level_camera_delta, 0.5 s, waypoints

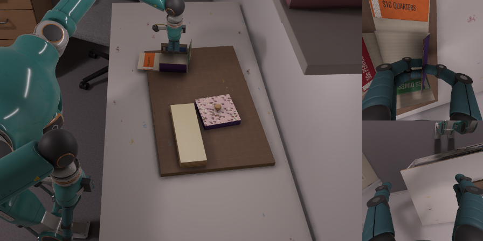R -204 841 465, 0 100 0, 10 0 100, 126, tips 0 -75 146, 12 74 147, -12 74 147. L 11 1036 1312, 1 97 24, 4 -24 97, 0, tips 0 10 128, 12 -5 130, -12 -5 130. Base. Camera 1106, 3 75 66, 100 -4 0

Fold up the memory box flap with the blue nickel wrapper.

R500500500 L503489533455502502500t500492495i500503499m500503499 B500500500
